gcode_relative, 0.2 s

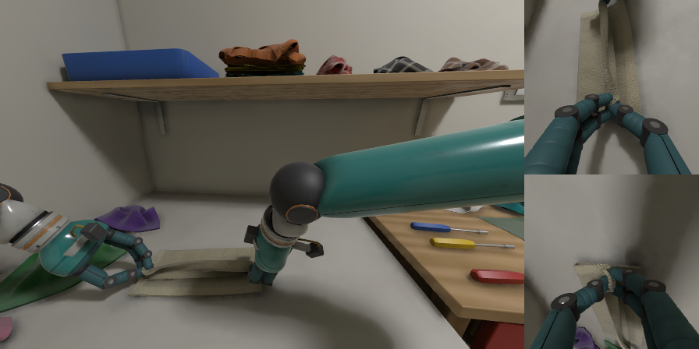R 490 28 797, 40 24 -88, -91 4 -40, 0, tips 0 -7 146, 12 5 148, -12 4 147. L 473 269 795, 32 -57 -75, -91 3 -41, 0, tips 0 4 146, 12 -7 147, -12 -4 148. Base. Head 3 17. Camera 201 5 1085, 95 5 -30, 5 -100 0

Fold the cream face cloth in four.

T1 G91 G1 X4.4 Y0.0 Z8.5 A0.0 B0.5 C0.0 S0.0
T2 G91 G1 X0.6 Y-0.2 Z8.2 A-0.1 B0.6 C0.0 S0.0
